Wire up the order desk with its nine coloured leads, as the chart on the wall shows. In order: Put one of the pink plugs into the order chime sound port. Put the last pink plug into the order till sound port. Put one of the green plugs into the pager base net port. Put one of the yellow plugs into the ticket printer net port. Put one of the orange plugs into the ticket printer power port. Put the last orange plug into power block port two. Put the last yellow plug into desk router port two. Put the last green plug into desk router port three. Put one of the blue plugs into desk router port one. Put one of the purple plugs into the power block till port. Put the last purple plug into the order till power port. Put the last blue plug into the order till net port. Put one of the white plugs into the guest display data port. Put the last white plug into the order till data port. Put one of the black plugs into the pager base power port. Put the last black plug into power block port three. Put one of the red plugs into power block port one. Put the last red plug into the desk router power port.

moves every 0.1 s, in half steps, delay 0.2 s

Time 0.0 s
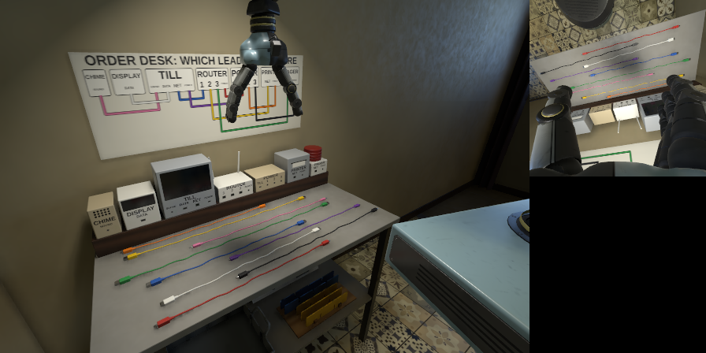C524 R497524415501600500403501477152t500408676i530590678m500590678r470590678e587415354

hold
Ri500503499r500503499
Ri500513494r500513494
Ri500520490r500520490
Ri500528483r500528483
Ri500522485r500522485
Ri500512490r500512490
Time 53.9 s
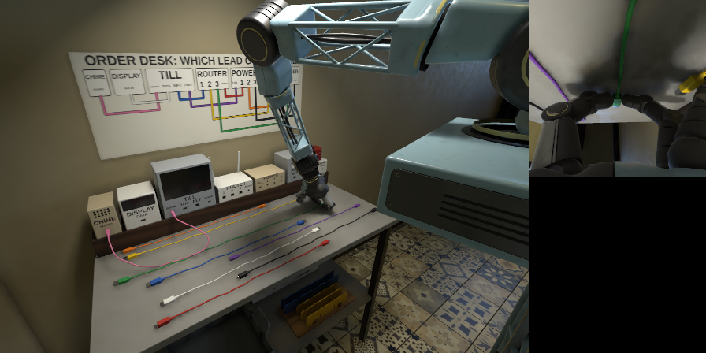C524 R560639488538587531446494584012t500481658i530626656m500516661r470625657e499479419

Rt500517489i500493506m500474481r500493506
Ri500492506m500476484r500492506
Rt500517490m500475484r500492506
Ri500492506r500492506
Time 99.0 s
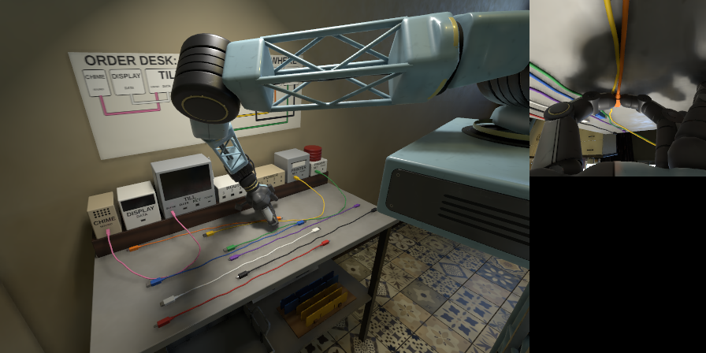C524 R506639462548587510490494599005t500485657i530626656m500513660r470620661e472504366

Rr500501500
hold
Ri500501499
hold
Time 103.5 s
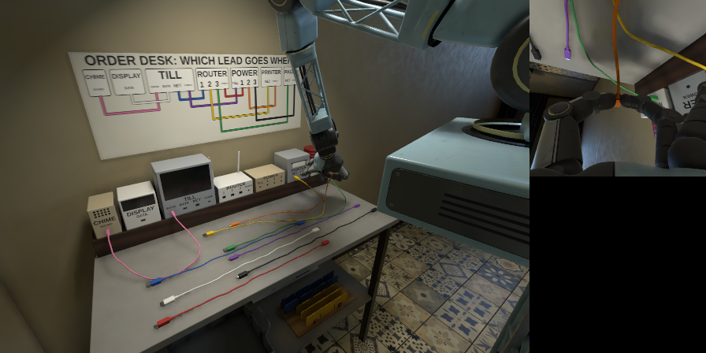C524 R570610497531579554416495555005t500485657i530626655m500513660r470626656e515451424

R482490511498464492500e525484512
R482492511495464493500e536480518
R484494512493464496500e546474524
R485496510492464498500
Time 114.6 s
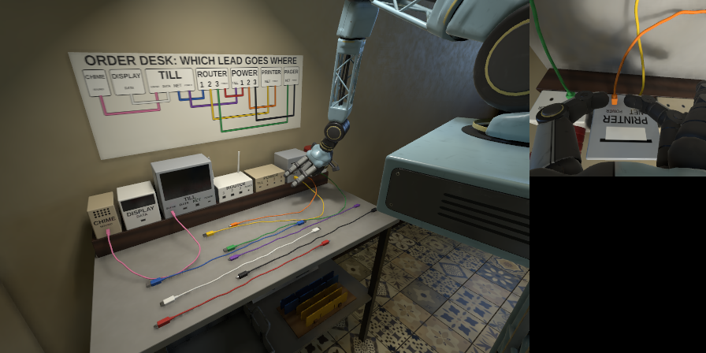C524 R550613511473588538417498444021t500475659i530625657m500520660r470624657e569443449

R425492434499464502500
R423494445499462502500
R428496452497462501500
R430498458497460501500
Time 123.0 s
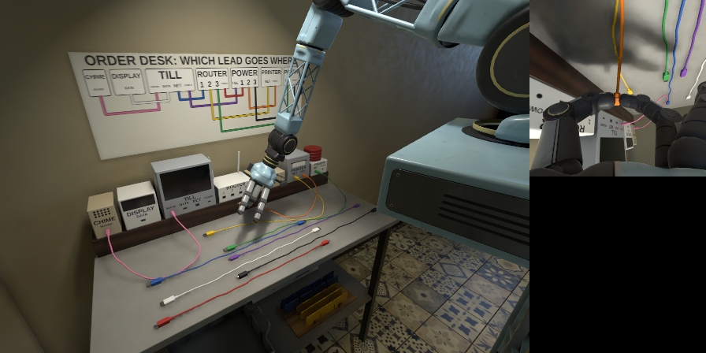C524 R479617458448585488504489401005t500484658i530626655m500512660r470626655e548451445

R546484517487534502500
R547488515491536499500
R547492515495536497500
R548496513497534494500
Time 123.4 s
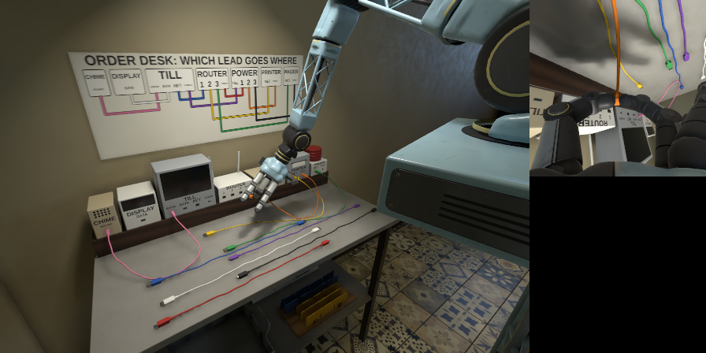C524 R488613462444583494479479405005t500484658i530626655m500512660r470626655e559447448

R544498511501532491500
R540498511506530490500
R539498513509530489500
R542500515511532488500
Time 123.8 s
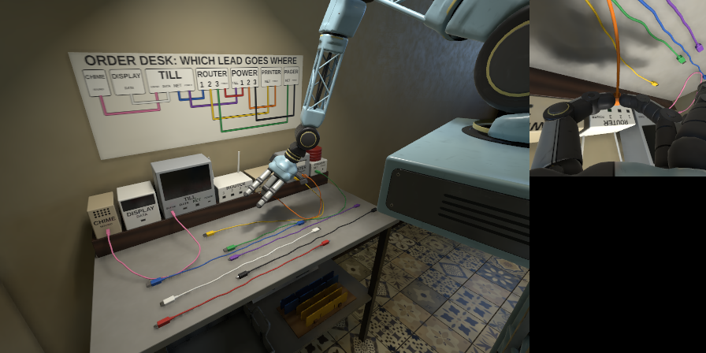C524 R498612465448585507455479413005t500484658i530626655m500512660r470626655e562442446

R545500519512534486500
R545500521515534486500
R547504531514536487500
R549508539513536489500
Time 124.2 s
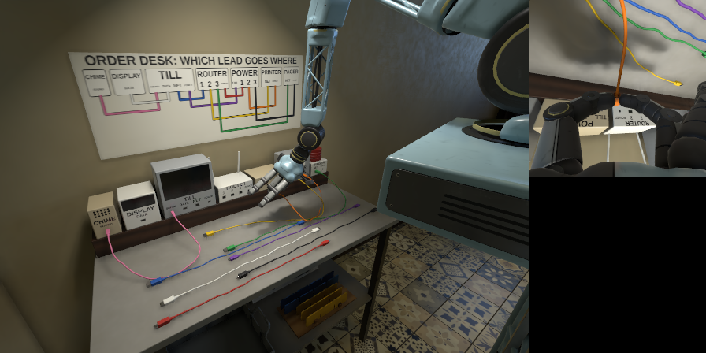C524 R508612469458588524434489425005t500484658i530626655m500512660r470626655e545437437

R541518553508532493500
R528526564505524496500
R511530562502514497500
R495526550
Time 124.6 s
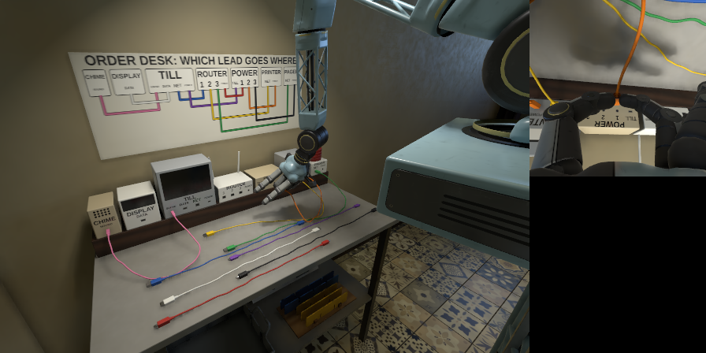C524 R517614478471588538418498443005t500484658i530626655m500512660r470626655e532439431

R489516528
R494506510
hold
hold
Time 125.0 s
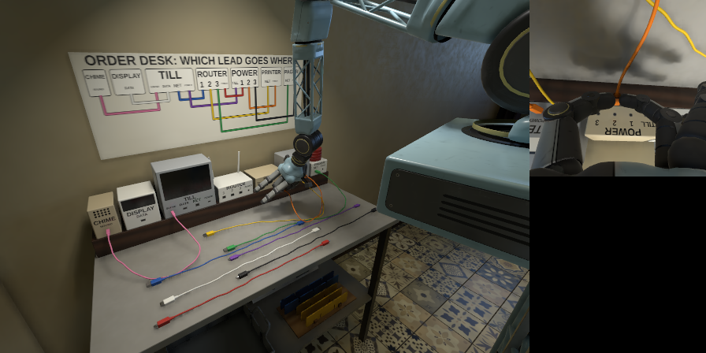C524 R517619487473588540416499446005t500484658i530626655m500512660r470626655e532445434

hold
hold
hold
R495496509
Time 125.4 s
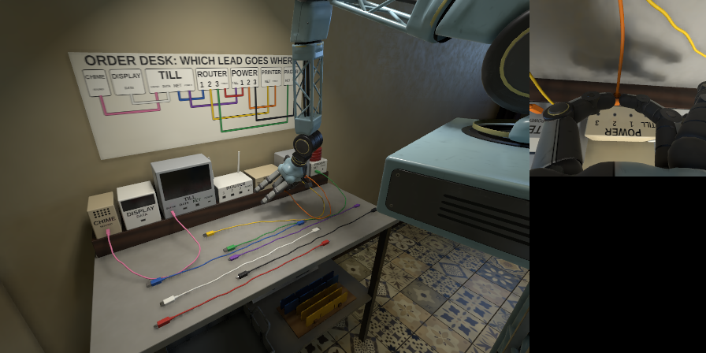C524 R517619487474588540416499446005t500484658i530626655m500512660r470626655e531446434

R489492519500502500500
R487490527
R484492528
R485494526501500498500
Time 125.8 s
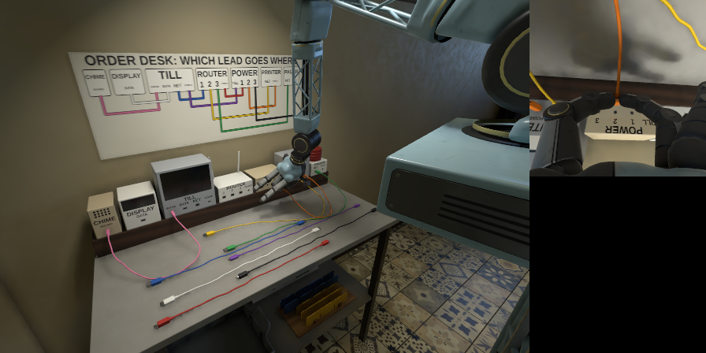C524 R515618490474588540415499447005t500484658i530626655m500512660r470626655e532445434

R487496523
R492498514
R494500510
R496500507
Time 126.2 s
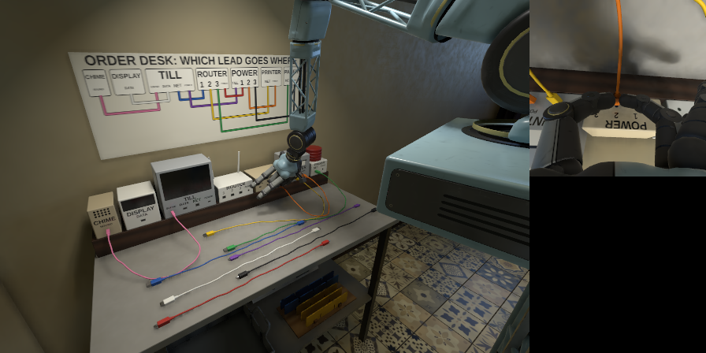C524 R513617495475588540415500447005t500484658i530626655m500512660r470626655e532445434

R496500507
R496498507
R497498510
hold
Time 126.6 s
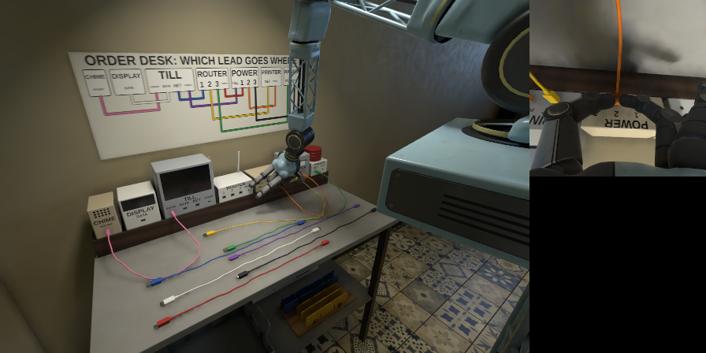C524 R512617496475588540415500447004t500484657i530626655m500512661r470626655e532446435

hold
R491498516
R487498523
R487498523
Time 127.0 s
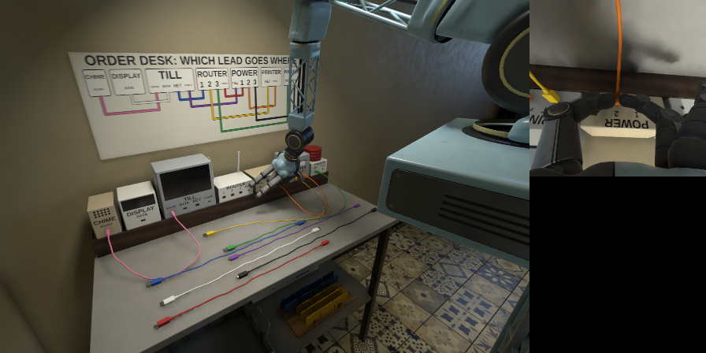C524 R511617497475588540415500447005t500484657i530626655m500512661r470626655e533446435

hold
Rr500502498
Rr500504495
Rt500513492m500478486r500500499
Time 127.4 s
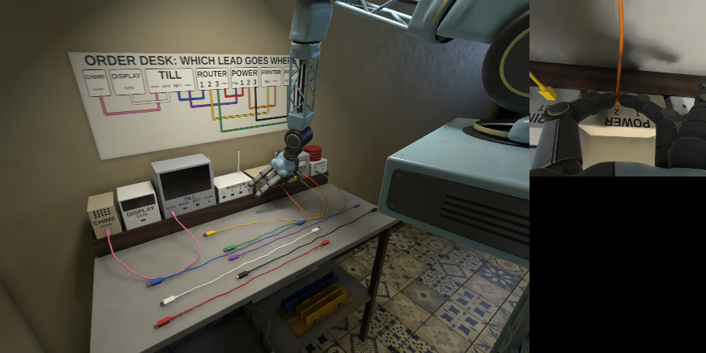C524 R511617498474588540416500445005t500484657i530626655m500512661r470627655e534446436

R494498510t500504498m500492496r500501499
R496498507t500499500m500499500r500501499
R498500503m500501500r500501499
R500498500t500499500
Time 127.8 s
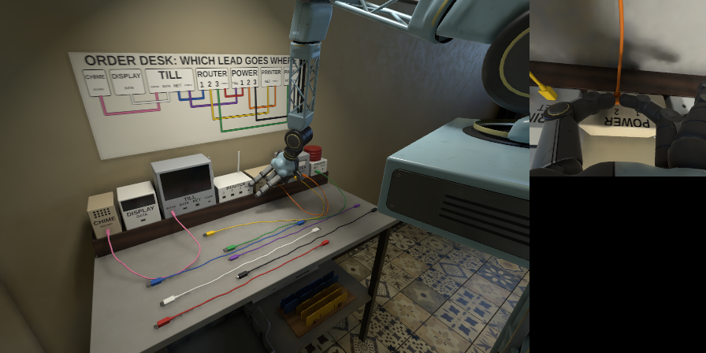C524 R511617498474588540416500445005t500484657i530626655m500512661r470627655e533446436

R506490494t500498500m500501500
R513480482t500496500m500503500r500501499e508476493
R524464454498500499500t500493500m500508499e512458484
R528454431499494502500i500499501m500507499r500500499
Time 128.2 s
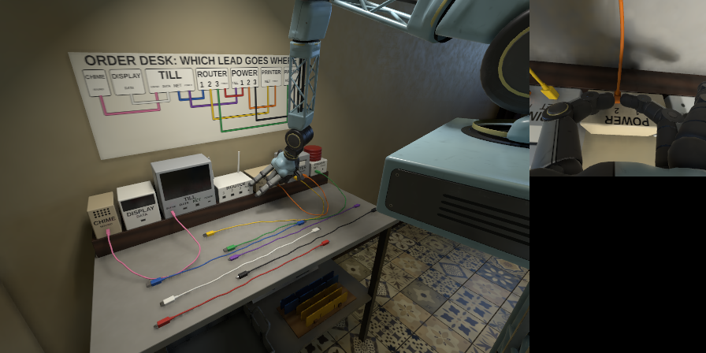C524 R511616498474588540416500446008t500483657i530626655m500514661r470626656e533446435

R500464424501482503500t500497500r500499500
R465480429501472505500t500499501i500499501r500500499
R445494443503466506500r500502498
R445496455506464510500r500503497
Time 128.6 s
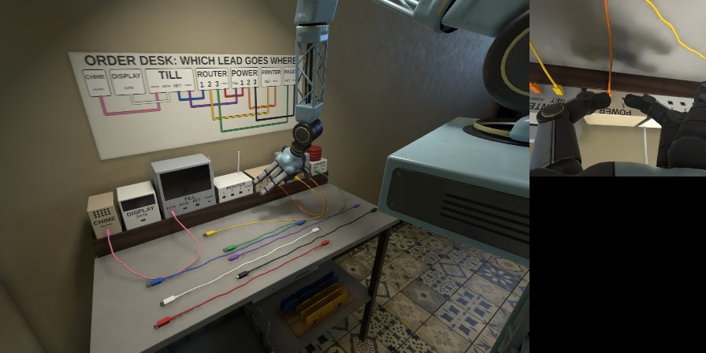C524 R513608483470587538421499439020t500477657i530625656m500521660r470621660e535436430

R449498460506464513500r500503497
R453500466508464514500
R455502470509466512500r500503497
R454502471510466510500r500503497
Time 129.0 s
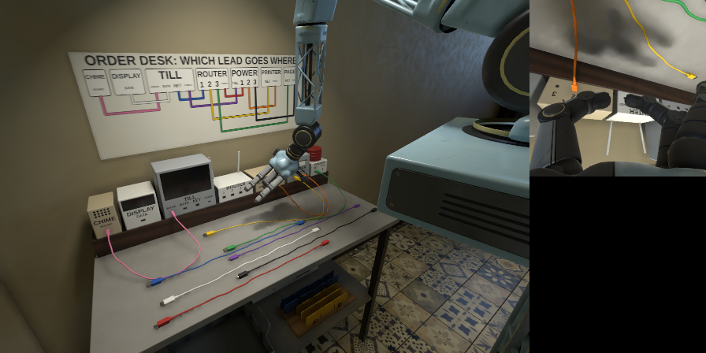C524 R501607474455583532439498421021t500477658i530625656m500521660r470619662e534436430

R452500470510464510500r500506494
R451500472509464508500e505514512
R452496475507464504500e505506507
R452494475505462499500
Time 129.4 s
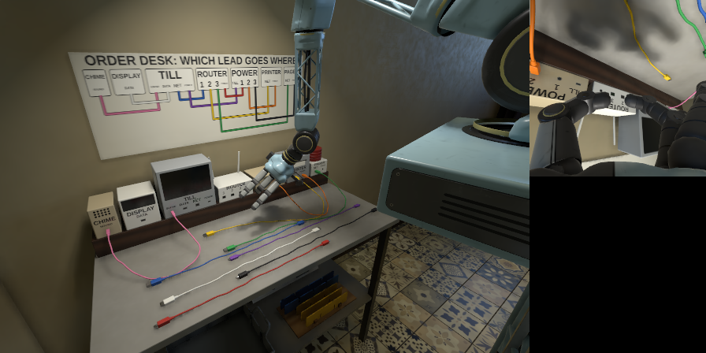C524 R491607467442577525461501408021t500477658i530625656m500521660r470618663e533439431

R451496472501462494500
R449500473498464492500
R450502474497466489500
R453504473496466486500
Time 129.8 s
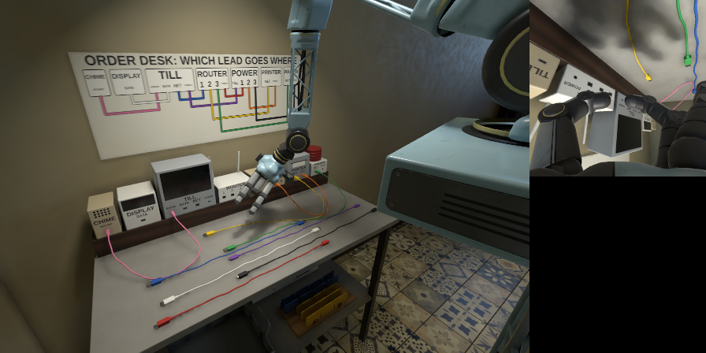C524 R480607461438578511488504401021t500477658i530625656m500521660r470619662e533440431

R451506469496466486500e468504479
R451508469494466487500e444512465
R446508462492466486500
R445510459494466487500
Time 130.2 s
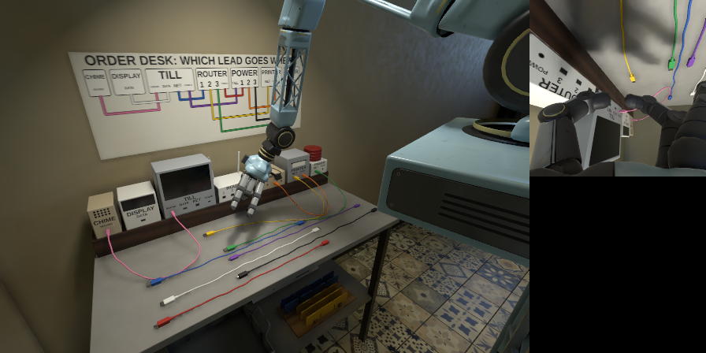C524 R470608455445583494513502401021t500477658i530625656m500521660r470619662e530440430

R438516460494464490500
R426524460495466493500
R426536464498474496500
R435544472498486499500
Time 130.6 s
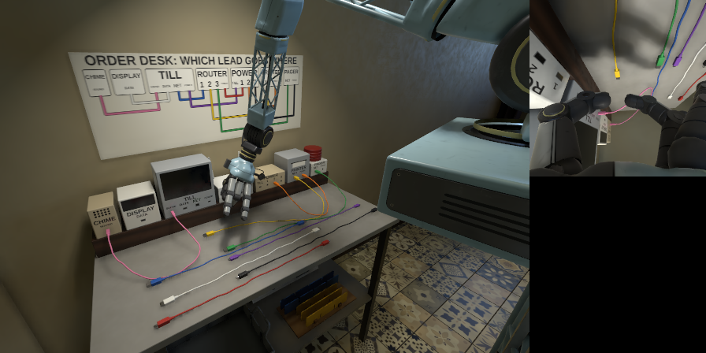C524 R458611447456587477538495408021t500477658i530625656m500521660r470619662e516445421

R455546486500494500500
R476540498
R490524501
hold
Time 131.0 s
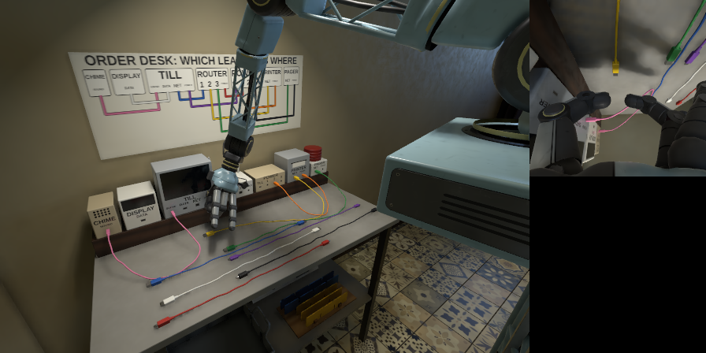C524 R445620442460587472547493412021t500477658i530625656m500521660r470619662e505457417

hold
hold
hold
R501514498500502500500
R503530499
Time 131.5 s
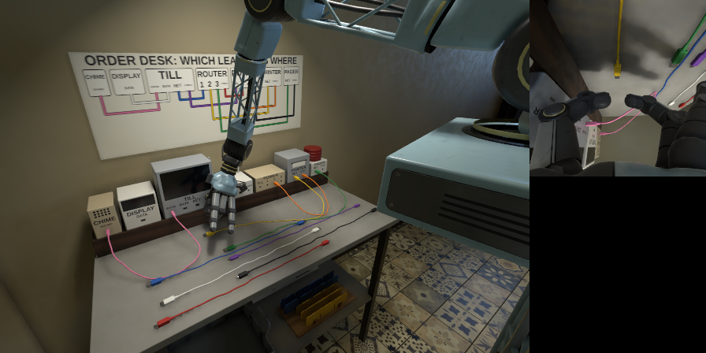C524 R445622442459587473547494412021t500477658i530625656m500521660r470619662e504459417

R504542498500504500500
R503544499500504500500
R503544499
R500544500500502500500
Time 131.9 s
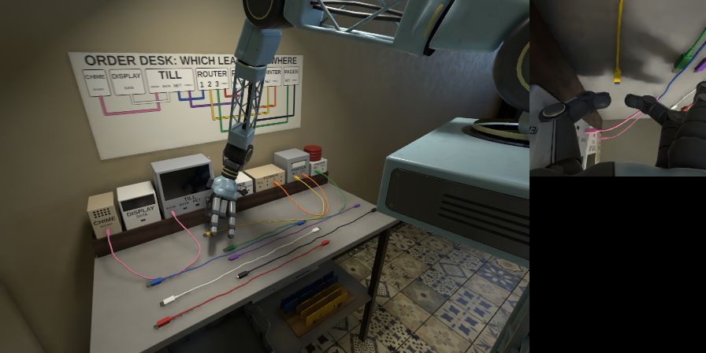C524 R445627442459587473545494411021t500477658i530625656m500521660r470619662e504463419

R500540500
R500532500
R500520500
R502516501i500497503
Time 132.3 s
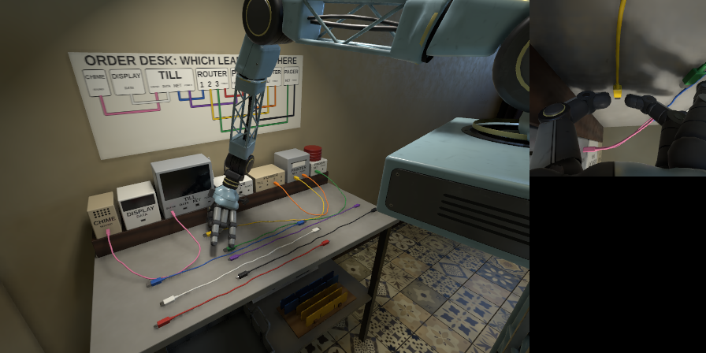C524 R445636442459587473544493410021t500477658i530625656m500521660r470619662e503472421

hold
hold
R499502502503498502500i500492507
Ri500491508
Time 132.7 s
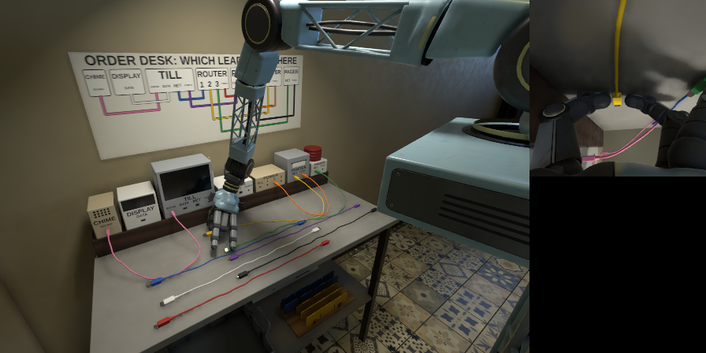C524 R445639442459587473543492410021t500477658i530631650m500521660r470619662e502475421

Ri500490509
R501504503i500493507
Ri500492508
Ri500491509
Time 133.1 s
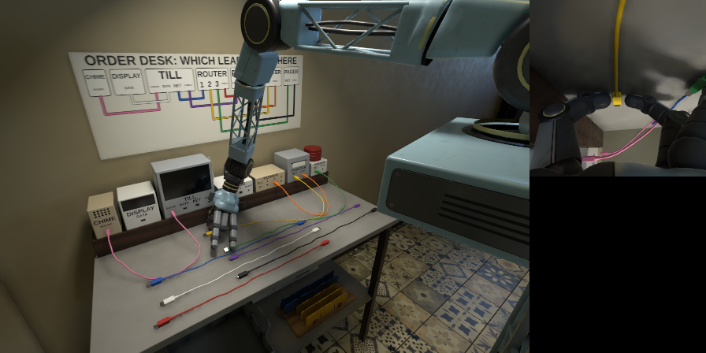C524 R445639442460587472543491410021t500477658i530630652m500521660r470619662e502475420

R501504503i500487512
Ri500485513
R498506503i500485513
R498506503i500485513
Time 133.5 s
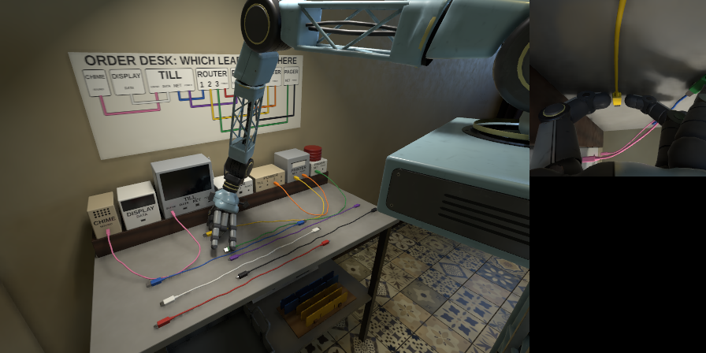C524 R446639442460587472543491410021t500477658i530630652m500521660r470619662e502475420

Ri500485513
Ri500484514
Rt500501500i500488511m500499500
R497506505509498508500t500505500i500494505m500495500
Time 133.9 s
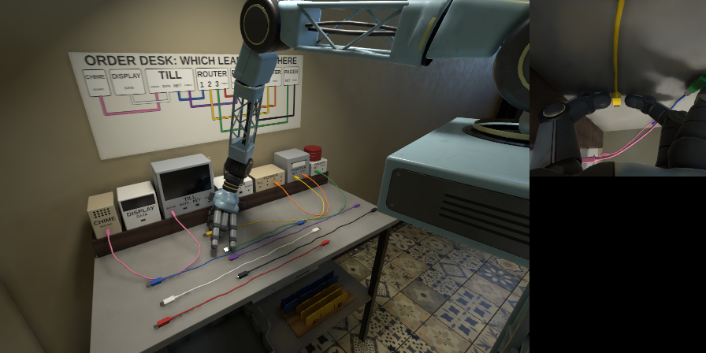C524 R446639442461587472543490410021t500477658i530628653m500521660r470619662e501475420

R496504507513496510500i500496503
Ri500496504m500495500e525494526
R500508504509496508500t500504500i500496504m500495500
R500508504m500495500
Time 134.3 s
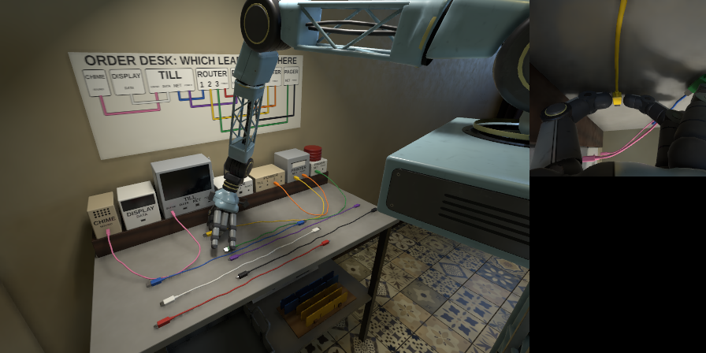C524 R445639442460588473544492410014t500480658i530629653m500518660r470619662e502474420

Rt500500499m500498499
Rt500505495i500492508m500489493r500503497
Rt500503497i500490509m500493495r500501499
Rm500495498
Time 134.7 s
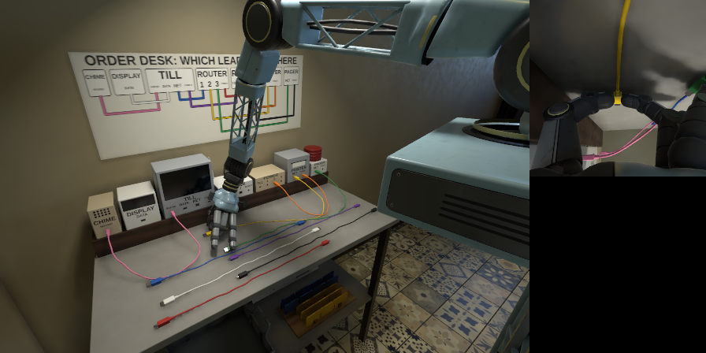C524 R445639442460588473544493411009t500483659i530630652m500515661r470619662e503474421

Rt500503499i500491509
Rt500504499i500493507m500494498r500503498
Ri500493507
Rt500504498i500491508m500493497r500502498
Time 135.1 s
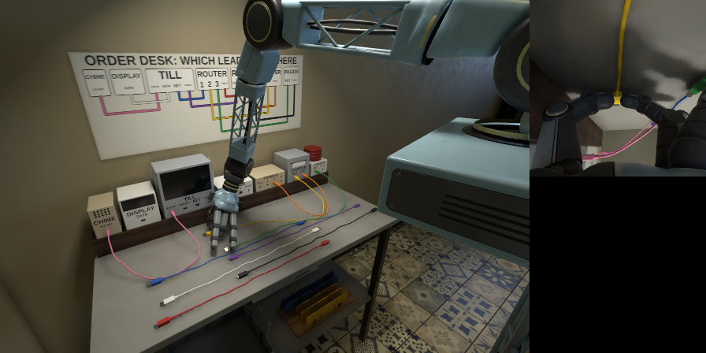C524 R445639442459587474544494411008t500482657i530630651m500514659r470616664e503474421

Rt500505498i500491509m500492497
Ri500492508m500491496r500499501
Rt500506497i500493507m500490496r500496503
Ri500491509m500489495
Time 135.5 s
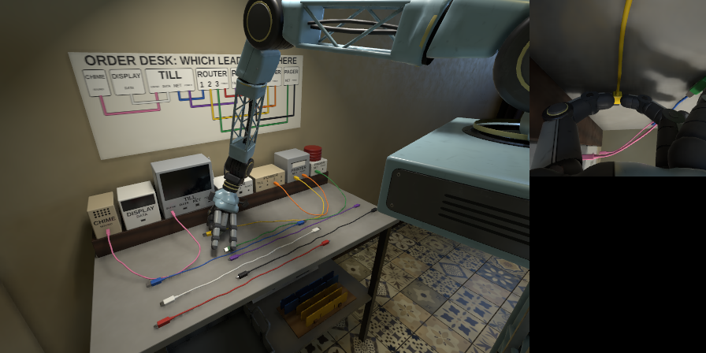C524 R445639442459587474544494411008t500483657i530631651m500514659r470618663e503474422

R500508504i500490509r500498501
Rt500507496i500490510m500488494r500498501
Ri500491509m500487494r500497502
Rt500508496i500493507m500487493r500495503
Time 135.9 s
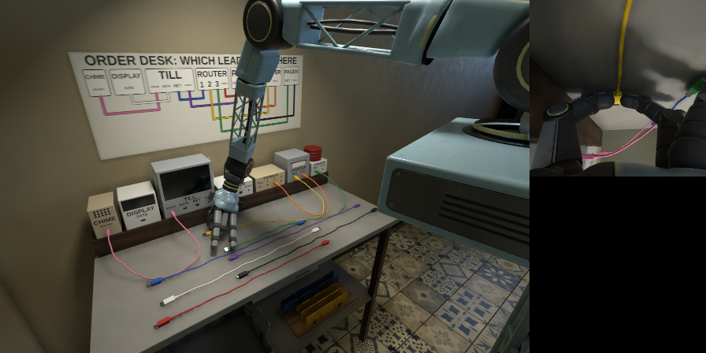C524 R445639442460588473545494411008t500483658i530630651m500514660r470614665e503474421

Rt500508495i500491509m500486492r500495503
Rt500509495i500490509m500485492
Rr500497502
Rt500510494i500491508m500484491
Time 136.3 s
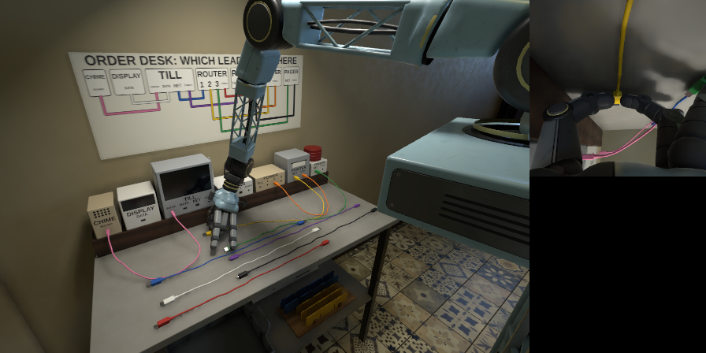C524 R445639442460588473545494411008t500483658i530630652m500514660r470610668e503474421

Ri500493507m500483490r500497502
hold
Rt500511494i500493507m500482490r500498501
Rt500512493i500491509m500481489r500498501
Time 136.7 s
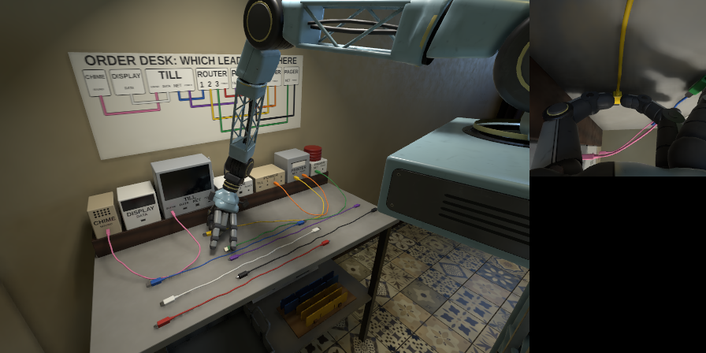C524 R445639442459587474545494411008t500483658i530630651m500514660r470607670e503474422

hold
Ri500490509m500480488r500498501
hold
Rt500513492i500491508m500478487r500497502
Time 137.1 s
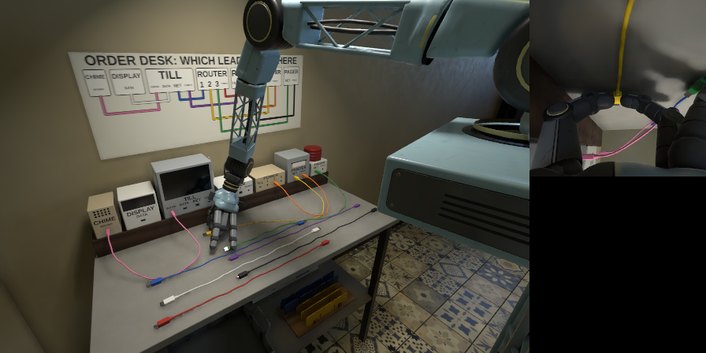C524 R445639442460588473545494411008t500483658i530630652m500514660r470605671e503474421

Ri500493507m500478486r500497502
Rt500514491m500477485r500497502
hold
Rt500515491i500491509m500476485r500497501
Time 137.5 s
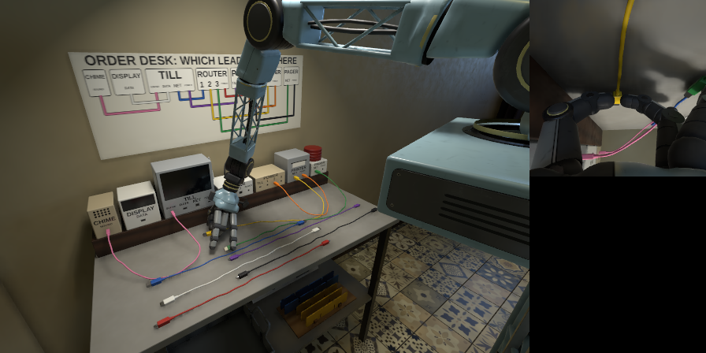C524 R445639442459587474545494411008t500483658i530630652m500514660r470602673e503474422

hold
Rt500516490i500491509m500475483r500497501
hold
Rt500517489m500473482r500498501
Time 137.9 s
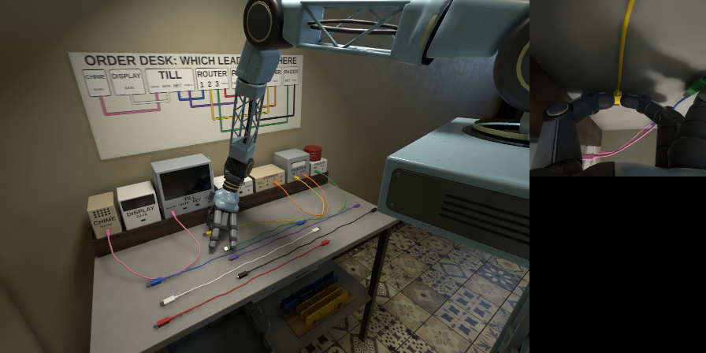C524 R445639442459588474545494411008t500483658i530629652m500514660r470598674e503474422

Ri500490510r500498501
hold
hold
Ri500492507r500498501
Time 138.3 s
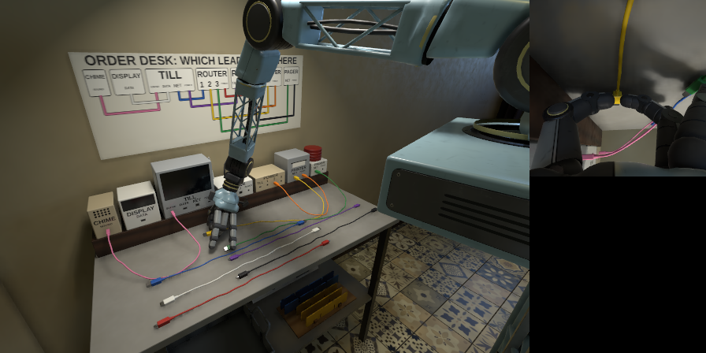C524 R445639442460588473545494411007t500483658i530629653m500514660r470596675e503474421

Ri500496504r500508496
Ri500494506r500517491
Ri500491508r500517490
Ri500492507r500516489
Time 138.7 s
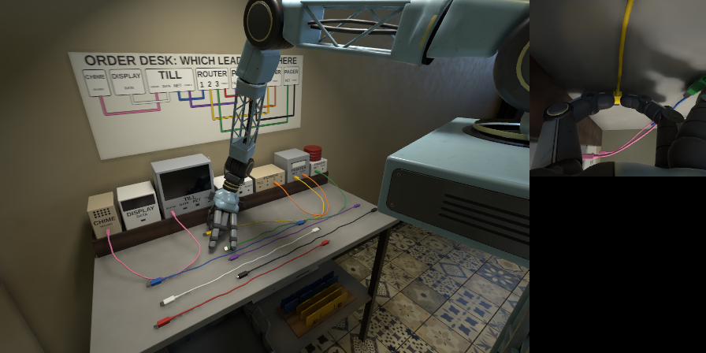C524 R445639442459587474545495411007t500483658i530630652m500514660r470599674e503474422

Ri500493506r500515488
Ri500489510
Ri500489510r500508494
Ri500491509r500504497
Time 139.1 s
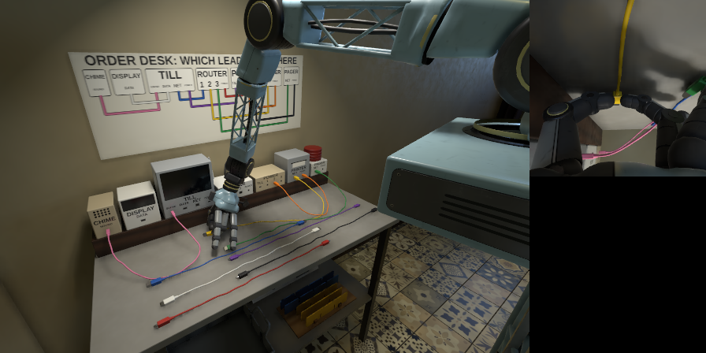C524 R445639442459587474545495411007t500483658i530629653m500514660r470620660e504474422

hold
hold
hold
hold
